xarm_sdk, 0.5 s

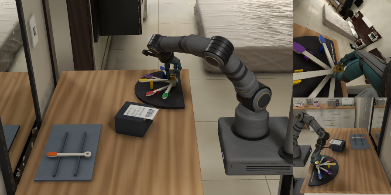R 359 -249 909, 0 0 -100, -68 -74 0, 23, tips 14 20 105, 20 56 105, 5 56 105. Base. Camera 398 1547 1852, 4 -86 -50, -100 -2 -3
arm.set_servo_cartesian([359.5, -248.8, 908.6, 179.9, -0.1, -42.5])
arm.set_gripper_position(245)
arm.move_thumb(14.2, 20.3, 104.6)
arm.move_index(20.1, 56.0, 105.3)
arm.move_middle(5.3, 56.4, 105.4)
base.move(0.0, 0.0, 0.0)

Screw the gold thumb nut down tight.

arm.set_servo_cartesian([359.5, -247.7, 908.5, 180.1, 0.2, -24.4])
arm.set_gripper_position(312)
arm.move_thumb(14.2, 16.4, 104.8)
arm.move_index(20.5, 59.8, 105.4)
arm.move_middle(5.4, 60.0, 105.6)
base.move(0.0, 0.2, 0.0)
